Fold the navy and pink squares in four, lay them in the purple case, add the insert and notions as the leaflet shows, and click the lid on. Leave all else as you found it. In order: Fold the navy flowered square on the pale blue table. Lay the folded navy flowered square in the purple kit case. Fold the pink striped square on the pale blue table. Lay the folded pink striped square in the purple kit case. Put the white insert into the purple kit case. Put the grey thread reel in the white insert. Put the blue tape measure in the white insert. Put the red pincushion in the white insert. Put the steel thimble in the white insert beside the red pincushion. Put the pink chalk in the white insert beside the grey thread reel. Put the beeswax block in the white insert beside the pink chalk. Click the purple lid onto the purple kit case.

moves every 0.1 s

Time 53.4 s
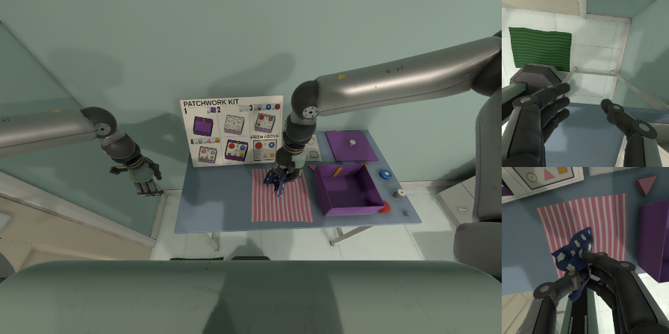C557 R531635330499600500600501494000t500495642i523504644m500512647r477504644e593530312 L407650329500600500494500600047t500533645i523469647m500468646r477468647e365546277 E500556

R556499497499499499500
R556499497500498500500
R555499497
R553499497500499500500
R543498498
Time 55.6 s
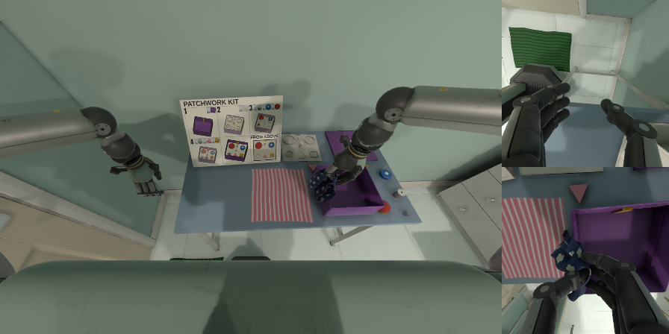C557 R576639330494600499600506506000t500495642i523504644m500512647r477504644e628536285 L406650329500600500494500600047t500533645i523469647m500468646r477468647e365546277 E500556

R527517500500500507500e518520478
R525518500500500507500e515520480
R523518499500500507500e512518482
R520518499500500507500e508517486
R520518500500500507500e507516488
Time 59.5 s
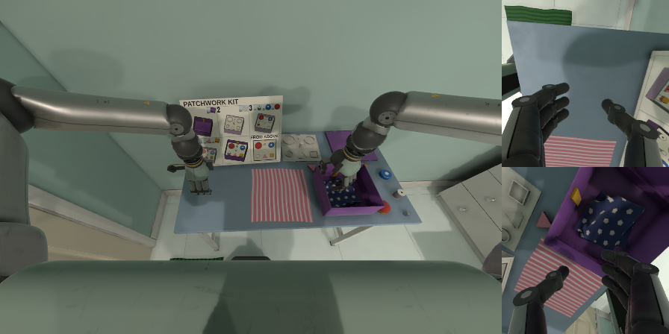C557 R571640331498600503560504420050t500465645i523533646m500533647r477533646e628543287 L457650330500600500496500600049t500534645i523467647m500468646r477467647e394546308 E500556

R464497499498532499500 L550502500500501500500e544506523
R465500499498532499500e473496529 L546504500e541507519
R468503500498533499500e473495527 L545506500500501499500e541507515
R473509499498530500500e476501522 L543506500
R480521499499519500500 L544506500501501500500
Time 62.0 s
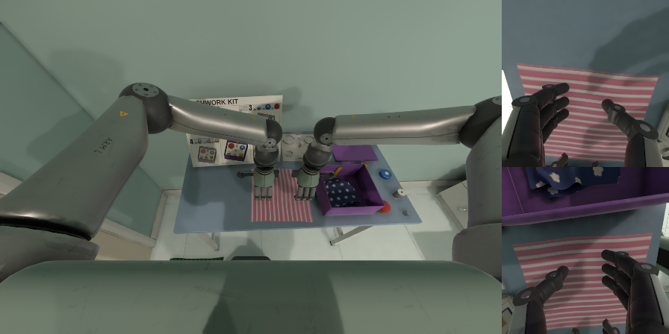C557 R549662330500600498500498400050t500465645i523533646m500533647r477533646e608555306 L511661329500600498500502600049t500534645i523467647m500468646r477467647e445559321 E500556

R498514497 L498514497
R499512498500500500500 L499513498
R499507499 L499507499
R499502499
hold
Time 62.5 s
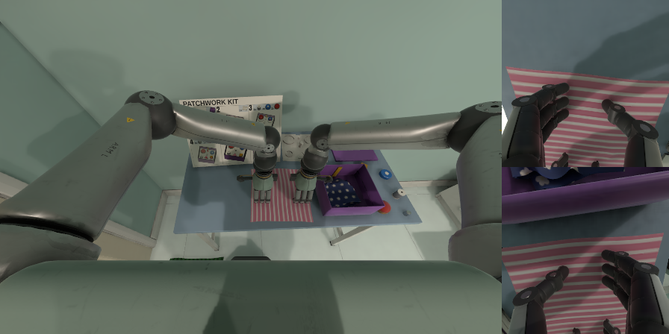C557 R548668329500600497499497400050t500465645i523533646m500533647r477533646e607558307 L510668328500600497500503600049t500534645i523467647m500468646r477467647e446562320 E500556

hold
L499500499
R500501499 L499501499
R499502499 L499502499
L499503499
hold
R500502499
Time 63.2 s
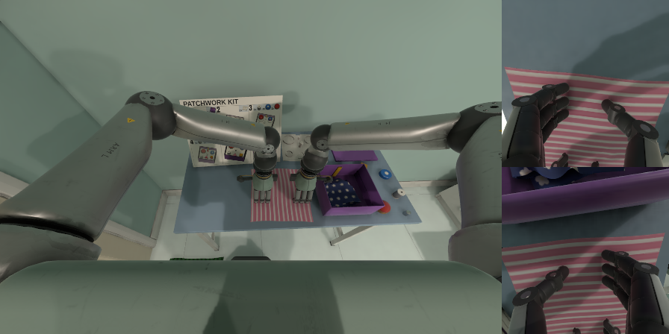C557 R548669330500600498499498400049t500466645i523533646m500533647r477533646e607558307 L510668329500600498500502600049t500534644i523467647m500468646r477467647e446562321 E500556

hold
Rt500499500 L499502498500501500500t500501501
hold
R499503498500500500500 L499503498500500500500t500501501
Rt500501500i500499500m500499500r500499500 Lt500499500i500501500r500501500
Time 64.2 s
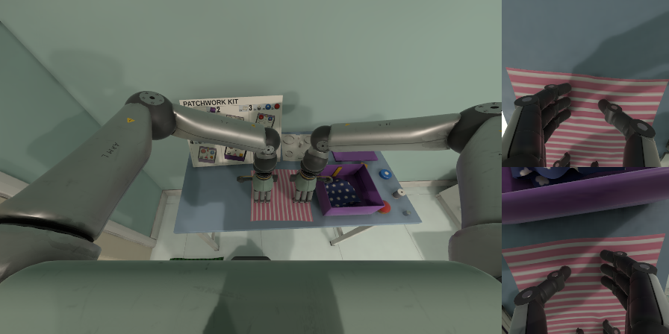C557 R548669330500600499499499400042t500470644i523530647m500530647r477530646e607558307 L511668329500600499501501600040t500528644i523471646m500471646r477471646e446562321 E500556

Rt500505500i500496500m500496500r500496500 Lt500499500r500502500
L499503499t500501500i500501500r500501500
Rt500504500i500497500m500497500r500497500 Lt500502500
R500503498 Lt500502501
Ri500498500m500497500r500497500 L499502500m500499500r500499500
Lt500497500i500501500m500501500r500501500
R500502499 Lt500495499i500503500m500503500r500503500
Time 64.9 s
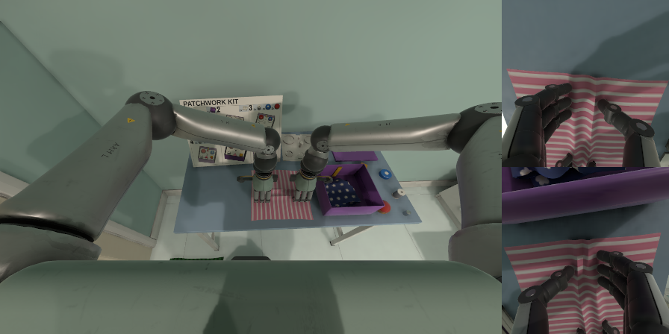C557 R548669330500600499499499400033t500474644i523525646m500525646r477525646e607558307 L511668329500600499501501600038t500527644i523472646m500471646r477472646e446562321 E500556

L499503499t500495499
Rt500500501 Lt500495499i500503500m500503500
R500503498t500499500 L499502499t500496500i500503500m500503500r500503500
L499502500500500500500i500503500
Rt500503500i500498500m500498500r500498500 Lt500497500i500503500m500503500r500503500
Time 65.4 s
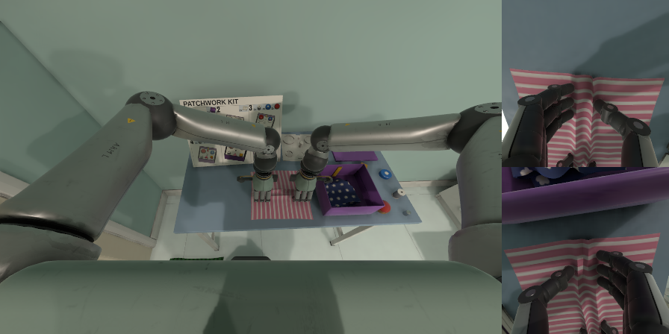C557 R548669330500600499499499400032t500475644i523525646m500524646r477525646e607558307 L511668329500600498501502600029t500522643i523475646m500475646r477475646e446562321 E500556

R500502498500500500500t500506499i500497500m500497500r500497500 L499502499t500497500i500503500m500503500r500503500
hold
Rt500505499i500497499m500497499 Lt500498500i500503500m500503500r500503500
Rm500497500r500498500 Lt500498500
R499502500500500500500i500498500 L499503499
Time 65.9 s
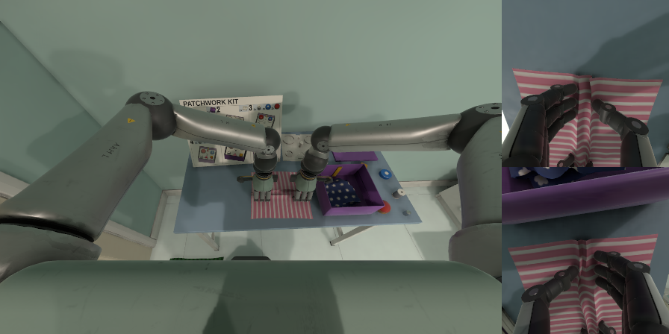C557 R548669329500600499499499400022t500481643i523521646m500520646r477521646e607558307 L511668328500600498501502600022t500519643i523479646m500479646r477479646e446562321 E500556

Rm500499500 Lt500500501
R500502499500500500500t500499501 Lt500501501
Lt500502501m500500501r500500501
Ri500501501m500501501r500501501
Rt500501500i500499500m500499500r500499500 Lt500499500i500501500m500501500r500501500
Rt500504499i500497500m500497500r500497500 Lt500498500i500502500m500502500r500502500
Rt500509498i500495499m500495499r500495499 L498502500499500500500t500494499i500504500m500503500r500503500
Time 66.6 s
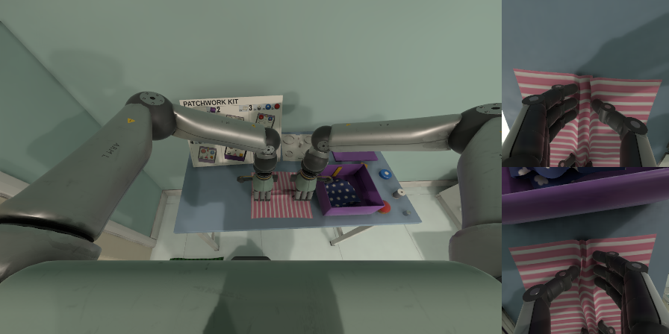C557 R548669329499600499499499400018t500483643i523519646m500518646r477519646e607558307 L511668329500600498501502600019t500518643i523481646m500481646r477481646e446562321 E500556

R499503499t500509497i500495499m500495499r500495499 Lt500491497i500505499m500505499r500505499
Rt500508498i500495499m500495499r500495499 Lt500491497i500505499m500505499r500505499
R499502500500500500500i500496500m500496500r500496500 L499502499t500493498i500505499m500505499r500505499
Rt500504499i500497500m500497500r500496500 L499502499t500495499
R500501499t500503499i500497500m500497500r500497500 Lt500496499i500503500m500503500r500503500
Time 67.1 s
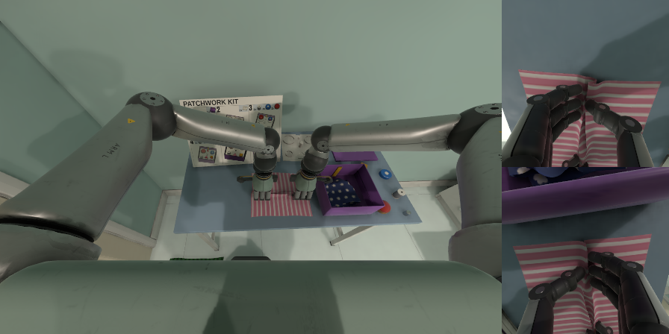C557 R548669329499600498499498400002t500492641i523512644m500512644r477512644e607559307 L511668328500600497501503600003t500508641i523487645m500487644r477487644e446563321 E500556

R500502499499500500500t500503500i500497500m500497500r500497500 L499502500499500500500i500503500m500503500r500503500
R499502499498500500500t500503500 L499503500498500500500t500497499i500503500r500503500
R499502499497500500500i500498500m500498500r500498500 L499502500498500500500m500503500
Rt500504499i500498500m500497500r500498500 L499502500498500500500i500502500
R499503499r500498500 Lt500497499r500501500
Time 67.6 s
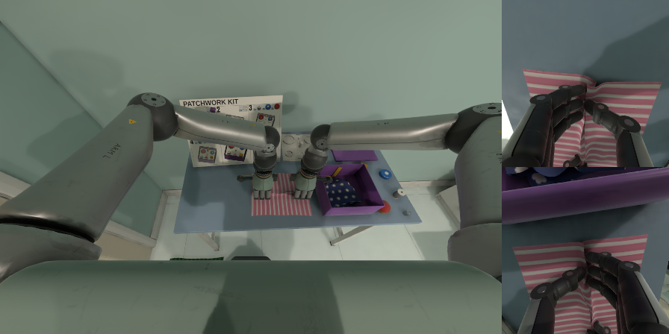C557 R548669329499600495499495400000t500493641i523509644m500511644r477509644e607559307 L511669328500600494501506600000t500506640i523491644m500489644r477491644e446563320 E500556

Ri500498500m500496500 L499503499501500500500
R500503498501500499500t500504499r500498500 L499502499502500500500i500501500r500501500
R500502498503500499500 L499502499503500500500
Rt500505498i500499500 Lm500502500
Ri500499500m500495499
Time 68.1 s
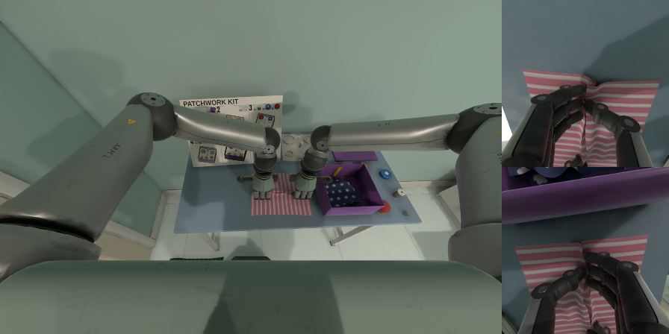C557 R548669329500600498499498400000t500493642i523507644m500511645r477508644e607559307 L511669328500600496501504600000t500506641i523491644m500489644r477491644e446563321 E500556

Rr500499500 Lt500496499
Ri500499500
Rt500506498r500499500 Li500501500m500503500r500501500
R499502499i500499500 L499501499
R498499499 L500499499r500502500
R497495499i500499500m500494499r500499500 L501495499501500500500t500496499i500501500
R497489498501500500500i500498500r500498500 L501489499i500501500m500504499
R498483498502500500500t500506498 L501483499502500499500t500496499i500501500r500501500
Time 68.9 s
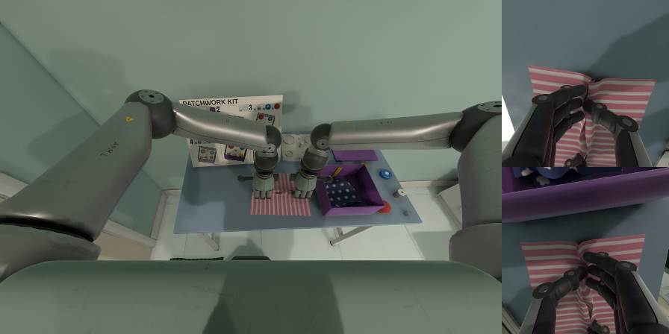C557 R548666329500600498499498400000t500494642i523505645m500511646r477506645e607558306 L511665328500600497501503600000t500505641i523493644m500489645r477493644e446561320 E500556

R498479499502500500500m500492498 L500479498503500499500t500496498i500502500r500501500
R499482499 L499482499t500495498m500506498
R499490499501500500500t500507497i500499499r500499499 L499491500501500500500r500501500
R499498499i500498500r500498500 Lr500501500
Rm500491497 Li500501500
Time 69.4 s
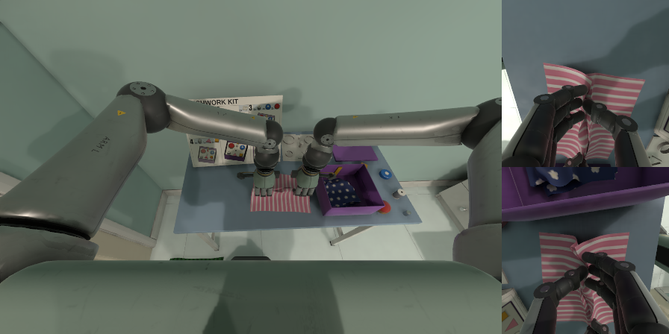C557 R547661329500600500499500400000t500495642i523504644m500512647r477504644e609554306 L511660328500600500501500600000t500505642i523494644m500488646r477494644e444558321 E500556

Ri500499500r500499500 L499499499r500501500
Rt500507497i500499500m500490497 Lt500495498m500507498
Rr500499500
hold
R498500499 L499499499i500501500r500501500
Rt500508496i500499499 Lt500494498
R499499499
Lm500508498
Lt500494497i500501500r500501500
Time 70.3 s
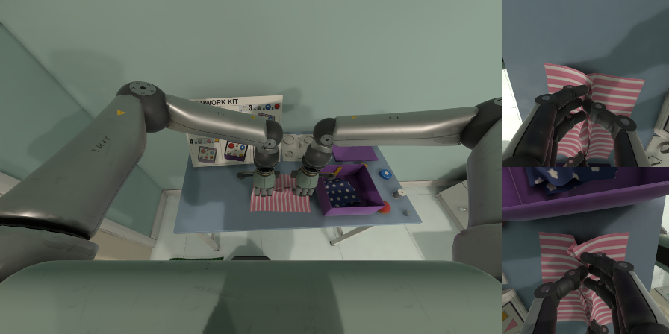C557 R547661329500600500499500400000t500495643i523502644m500512647r477503644e609554306 L511660328500600500501500600000t500504642i523496644m500488647r477496644e444558321 E500556

R499498498 L499498498m500509497
R499486491 L499487491r500501500
R499472483 L499473482t500493497i500501500r500501500
R498463476 L500463476e498467501
R498460473e507472493 L500459472e503451499
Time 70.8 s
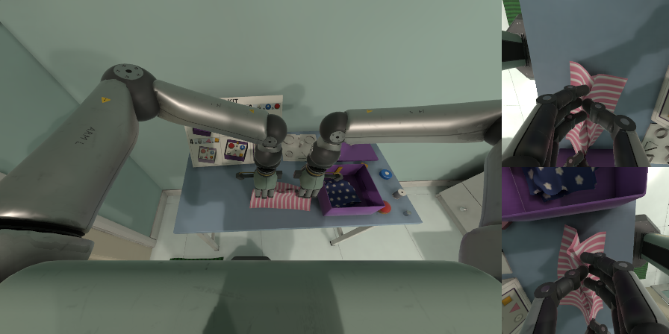C557 R547651322499600501499501400000t500495643i523502644m500512647r477503644e612549303 L511650321501600501501499600000t500504642i523497644m500488647r477497644e443550321 E500556

R499462471e504466494 L499462470m500510497r500501500e502459497
R499466468e504472493 L499467467i500501500e500473497
R498479465e504487494 L499480465e502485498
R498492466e503497497 L499492466e507484497
R499507484 L500507484t500493497r500501500e509492498
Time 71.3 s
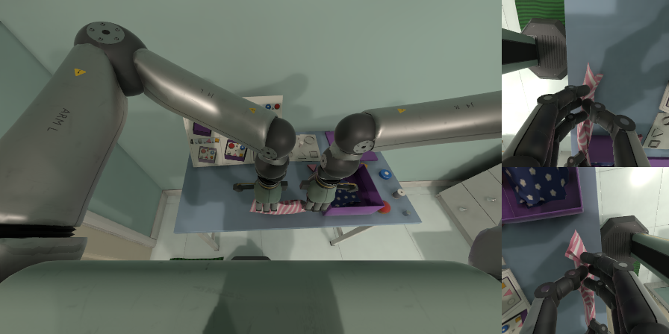C557 R547638305500600501499501400000t500495643i523502644m500512647r477503644e615539300 L511637304500600501501499600000t500503642i523498644m500488647r477498644e446535320 E500556

R500517507 L499517507
R500522521 L499522521
R499523526 L498523526i500501500m500511496
R499522526 L498522526t500493496
R500522525 L498522526e496521503
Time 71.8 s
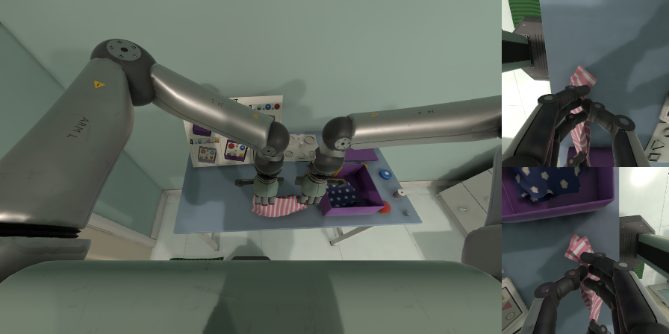C557 R547650317500600500499500400000t500495643i523502644m500512647r477503644e612545303 L511649315500600500501500600000t500503643i523498644m500487648r477498644e447540320 E500556

R501522525 L499522526e500520502
R501522526500500500500e492516507 L499522526
R501522527 L498522527
R501520527 L498521527
R500517527 L498518528m500511496
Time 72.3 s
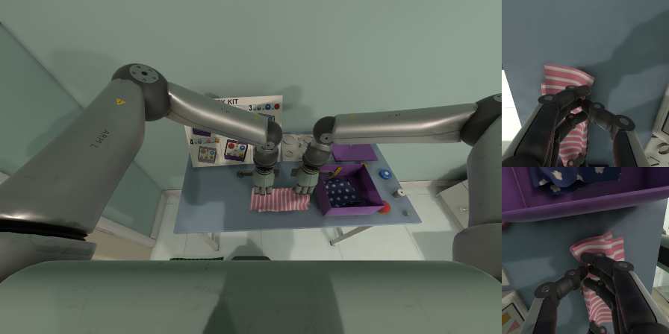C557 R548661330500600499499499400000t500495643i523502644m500512647r477503644e608553306 L511660329500600500501500600000t500502642i523499644m500488648r477498644e448549321 E500556

R501516526 L498516527
R501512526 L498512526
R501508524 L498508524
R500504520t500502498i500504501m500494497r500504500 L498504520t500500499i500496501m500506497r500496501
R500501514t500491501i500513503m500503499r500512502 L499501514t500512502i500487502m500497498r500487502
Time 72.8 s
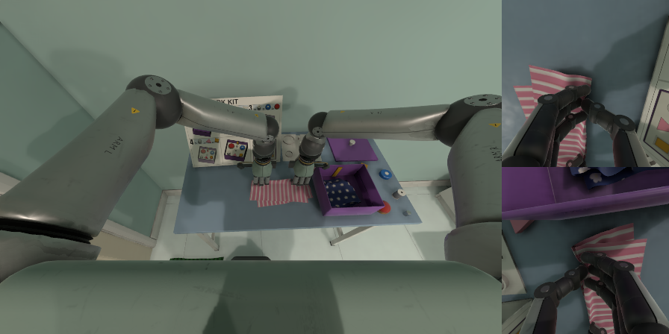C557 R548667344500600499499499400000t500495643i523503644m500512647r477504645e602557310 L510666343500600500501500600000t500502642i523498644m500488648r477498644e451554320 E500556

R500499508t500482502i500519503m500510499r500518502 L499500508t500521503i500481502m500490499r500480502
R499499504t500481503i500517502m500512500r500516502 L499499503t500520503i500483502m500488500r500483502
R499499502t500486501 L499499501i500489501r500489501
R499498501t500493500 L499498502
R499498502t500497500 L499498502
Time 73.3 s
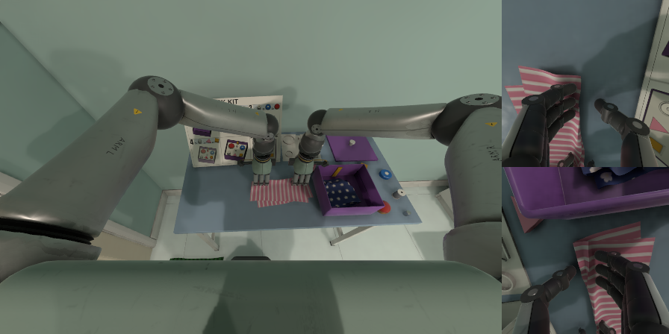C557 R548667347500600500499500400029t500476645i523523647m500523647r477522647e601557311 L510666346500600500501500600028t500524645i523478647m500477646r477477647e452554320 E500556

R499498502 L499499502
L499499501
hold
hold
R499487499t500497500i500503500m500503500r500503500 L499487499t500503500i500497500m500497500r500497500
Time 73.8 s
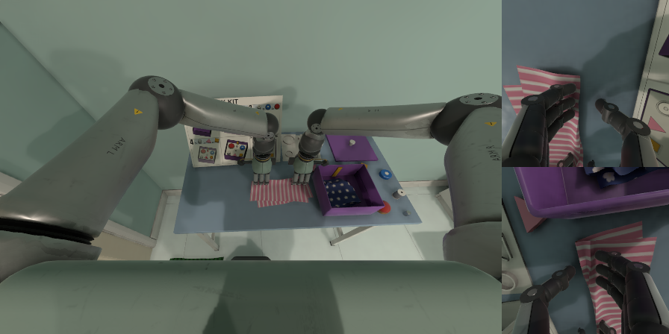C557 R548667347500600500499500400030t500475645i523523647m500523647r477523647e600556311 L510666346500600500501500600029t500524645i523477647m500477647r477477647e452554320 E500556

R497475498500498500500t500493500i500506500m500506500r500507500 L497476498t500506500i500494500m500494500r500494500
R494476496500489500500t500490500i500509500m500509500r500510500e499484501 L486472494t500508500i500492500m500492500r500492500
R491485493500479500500t500490500i500510500m500509500r500510500e495486503 L473474489
R487491492500472499500i500507500 L462476487
R485494491500468499500 L457479485
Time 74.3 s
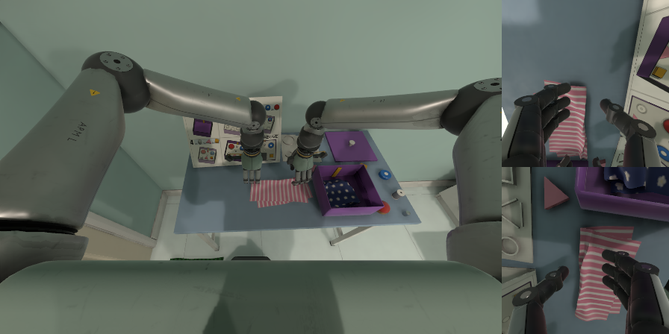C557 R544659345500600500532500405051t500465645i523534647m500534647r477534647e600550311 L498653342500600501501499600045t500532645i523469647m500469647r477469647e439545321 E500556

R485496490500467500500 L455481484e455482495
R486496491500468500500 L456480484t500501500e458482492
R486496490500467500500 L459481485e460483490
R486497490500467500500 L465484487
R486497490500467500500 L480491492
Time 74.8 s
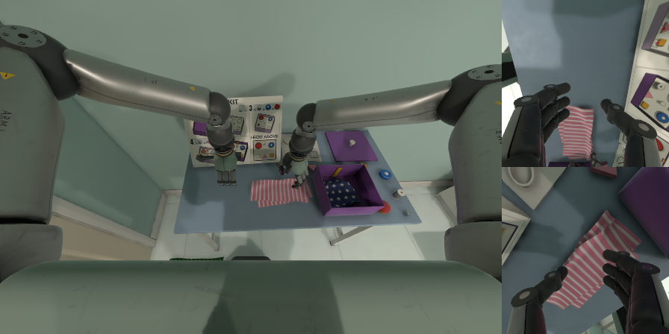C557 R537657340500600500581500442053t500464645i523535647m500534647r477535647e595546314 L477643335500600501501499600046t500533645i523469647m500469647r477469647e416535316 E500556

R486496491500467500500 L494497497
R487496491499467500500e487490505
R487498490499468500500e487491505
R488501492500474500500e487496505
R491504493500481500500
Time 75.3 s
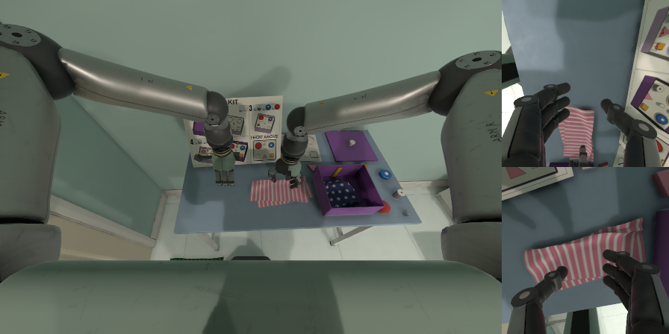C557 R530657336500600500600500493053t500464645i523535647m500534647r477535647e589542316 L477643335500600500501500600046t500533645i523469647m500469647r477469647e415535316 E500556

R495503496500490500500
R499501498
hold
R501500499500500501500
hold
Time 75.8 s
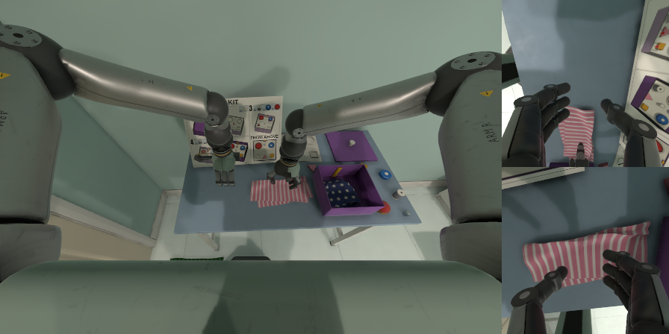C557 R530657335500600500600500499053t500464645i523535647m500534647r477535647e588543316 L477644335500600500501500600046t500533645i523469647m500469647r477469647e415535316 E500556

R500499499500500500500
hold
hold
hold
L500500500
hold
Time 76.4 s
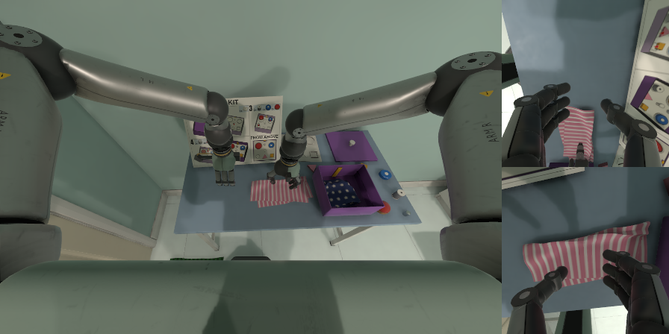C557 R530657335500600500600500499053t500464645i523535647m500534647r477535647e588543316 L477644336500600500501500600046t500533645i523469647m500469647r477469647e415535316 E500556

hold
hold
R500507495500495499500
R499515491500491498500
R499519491500492497500
R499517494500494498500e494517503
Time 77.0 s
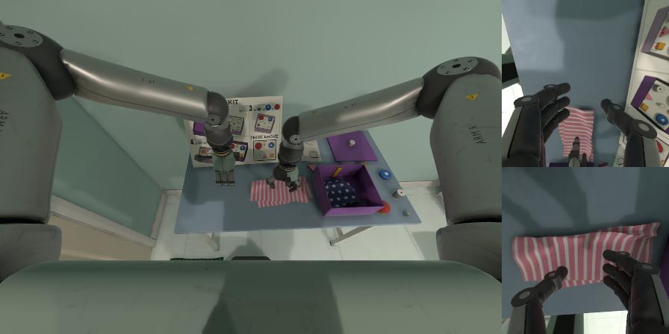C557 R529663333502600500600498508053t500464645i523535647m500534647r477535647e585545318 L477644336500600500501500600046t500533645i523469647m500469647r477469647e415535316 E500556

R500516496e499520501
R501514498e501517501
R500508499501500500500e499511501
Re499505501
hold
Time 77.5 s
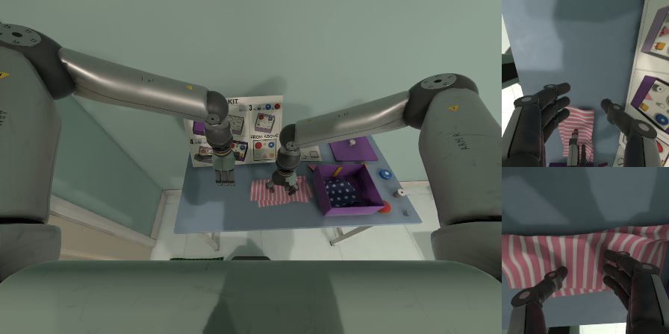C557 R529668332503600501599497511053t500464645i523535647m500534647r477535647e585552318 L477643336500600500501500600046t500533645i523469647m500469647r477469647e415534316 E500556

R500499499
hold
R500501499
R500502499
R500502499
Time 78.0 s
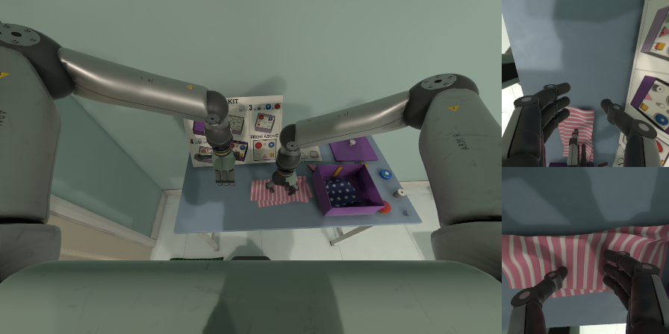C557 R529668332503600501599497511053t500464645i523535647m500534647r477535647e585552318 L477643336500600500501500600046t500533645i523469647m500469647r477469647e415534316 E500556

R501503499
hold
R501502499
hold
R501502499500500500500t500499501
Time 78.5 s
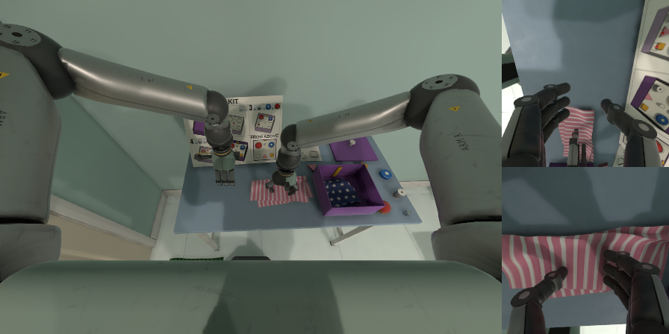C557 R529669332502600501599498511053t500464645i523535647m500534647r477535647e586552318 L477643336500600500501500600046t500533645i523469647m500469647r477469647e415534316 E500556

hold
Rr500499500
Rt500504500i500498500m500498500r500498500
R500503499500500500500t500507499i500496499m500496499r500496499
Rt500507499r500496499
R502502499t500506499i500496499m500496499r500496499
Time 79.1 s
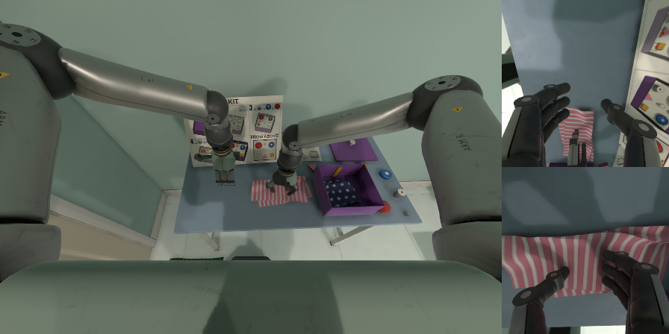C557 R529669332500600501599499512046t500468644i523532646m500532646r477532646e587552317 L477643336500600500501500600046t500533645i523469647m500469647r477469647e415534316 E500556

Rt500505500i500497500m500497500r500497500
R501502498500500500500t500504500i500497500m500497500r500497500
Rt500504500i500497500m500497500r500497500
Rt500504500i500497500m500497500r500497500
Ri500497500m500497500r500497500 L500499499
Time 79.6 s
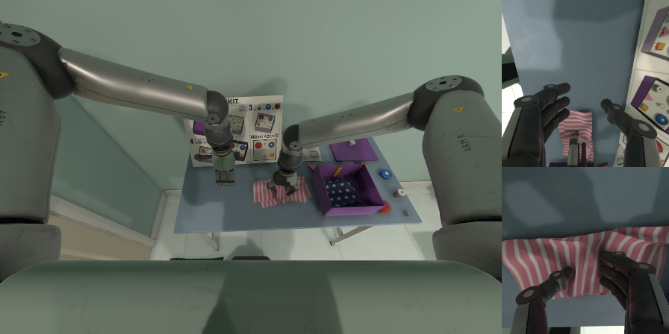C557 R529669332500600501599500512037t500473644i523528646m500528646r477528646e587552317 L477643336500600500501500600046t500533645i523469647m500469647r477469647e415534316 E500556

R501503499t500503500r500497500
Rt500503500i500497500m500497500r500497500
Rt500503500r500497500
Rt500504500i500497500m500497500r500497500
R501502498r500497500
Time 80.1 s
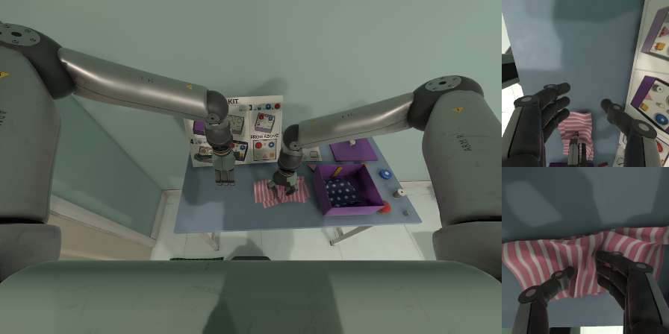C557 R529669332500600501599500512031t500476644i523525646m500524646r477525646e587552317 L477643336500600500501500600046t500533645i523469647m500469647r477469647e415534316 E500556

R501502498500500500500t500503499i500497500m500498500r500497500
Rt500503500m500498500r500497500
R500503498i500498500m500498500
Rt500503500i500498500m500498500r500498500
Ri500498500m500498500r500498500
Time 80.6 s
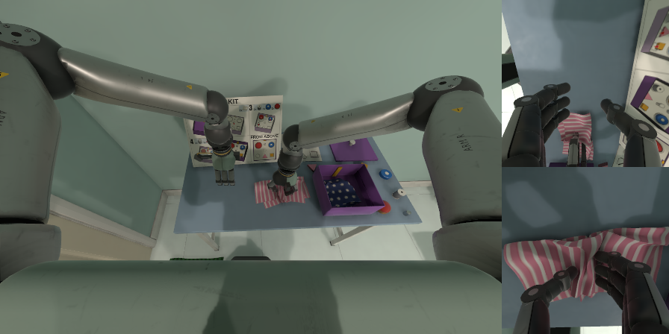C557 R529669332500600501599500512025t500479643i523522646m500522646r477522646e587552317 L477643336500600500501500600046t500533645i523469647m500469647r477469647e415534316 E500556

Rt500501500
Rt500499501
Ri500500501m500500501r500500501
hold
Rt500503499i500498500m500497500r500498500
Rt500508498i500495499m500495499r500495499
R500502499t500509497i500494499m500494499r500494499
R500502499t500508497
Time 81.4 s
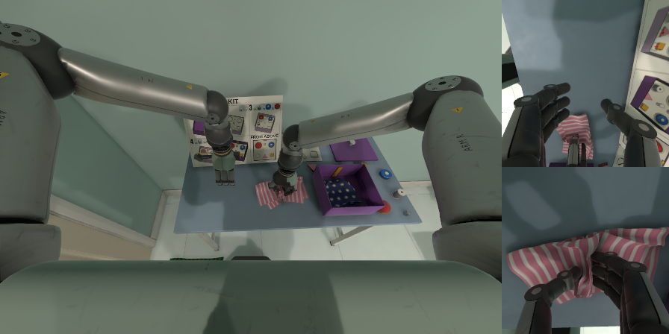C557 R529669332500600501599500512012t500486642i523516645m500516645r477516645e587552317 L477643336500600500501500600046t500533645i523469647m500469647r477469647e415534316 E500556

R500502498t500506498i500496499m500496499r500496499
R500502498500500500500t500505499i500496500m500496500r500497500
Rr500497500
R500502498500500499500t500503500i500497500m500497500
Rt500503500i500497500m500497500r500497500
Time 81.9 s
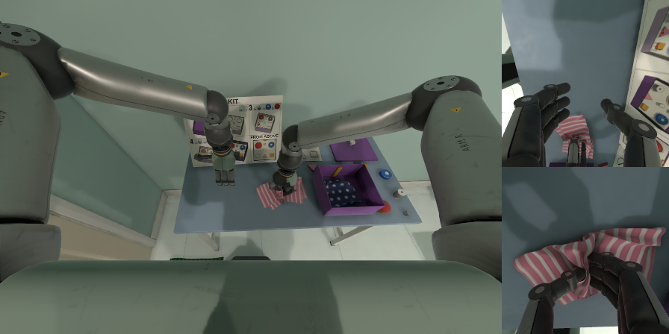C557 R530669332501600501599499512003t500492640i523512645m500512645r477512644e587552317 L477643336500600500501500600046t500533645i523469647m500469647r477469647e415534316 E500556

R499503499500500498500t500503500m500497500
R499503499500500497500i500498500r500497500
Rt500503500i500498500m500497500
R501502499i500498500m500496500
R501503499500500501500t500503499i500497499r500498499
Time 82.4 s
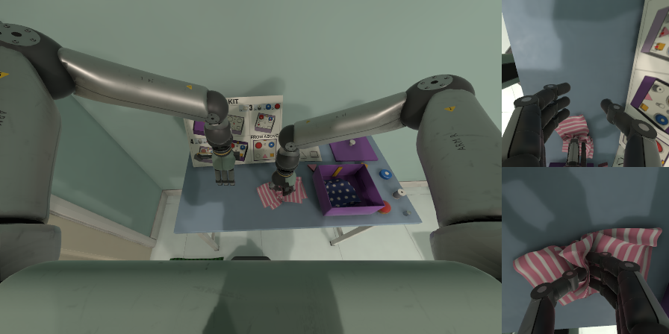C557 R530669332504600501599496512001t500493641i523509645m500511645r477509645e584552318 L477643336500600500501500600046t500533645i523469647m500469647r477469647e415534316 E500556

R501503498500500503500t500504499m500495499r500498500
Ri500498500r500498500
hold
R501503499499500501500t500505498i500498500m500494499r500498500
hold
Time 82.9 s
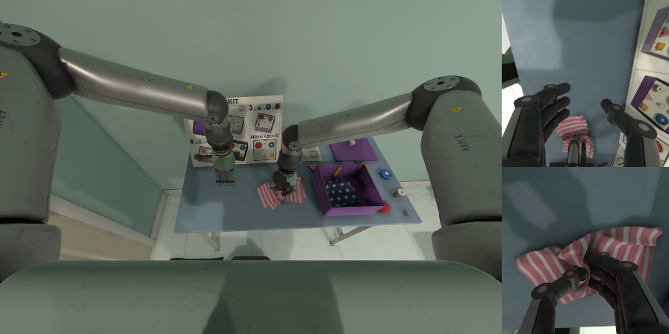C557 R530669332501600501599499512000t500493641i523507645m500511645r477507645e587552318 L477643336500600500501500600046t500533645i523469647m500469647r477469647e415534316 E500556

hold
R500503498
hold
R500498499
R500494499500500500500
R500488498t500505498r500499499
